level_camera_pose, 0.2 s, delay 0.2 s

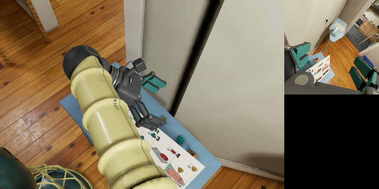R 69 586 261, 81 57 -17, -8 -19 -98, 112. Camera 1167, 3 89 45, 100 -4 0
R517647315581557483492481402112

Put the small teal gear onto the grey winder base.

R523648319580557484493482402072
